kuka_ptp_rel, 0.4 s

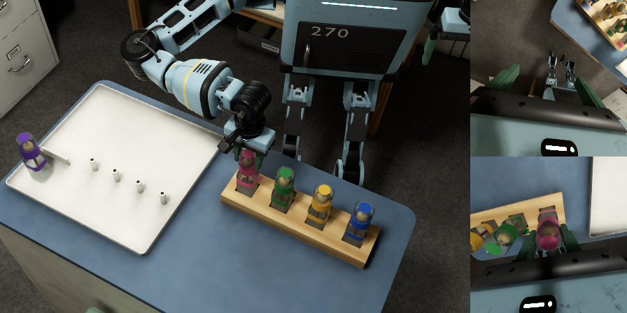R joints 82 50 -70 120 75 -97 88, 408 -221 941, 2 0 -100, -36 -93 0, 46. L joints 132 53 -71 134 127 -105 89, 273 207 1197, 0 0 -100, 0 -100 0, 110. Torso joints 470. Base. Camera 1186 -163 2019, -59 -7 -81, -12 99 0

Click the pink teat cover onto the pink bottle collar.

R: PTP_REL {A1 -1.11, A2 -0.01, A3 -0.53, A4 -0.43, A5 -1.33, A6 1.21, A7 -0.41}
R: GRIP(60.0)
L: PTP_REL {A1 -0.06, A2 0.05, A3 -0.02, A4 -0.04, A5 -0.06, A6 -0.02, A7 -0.10}
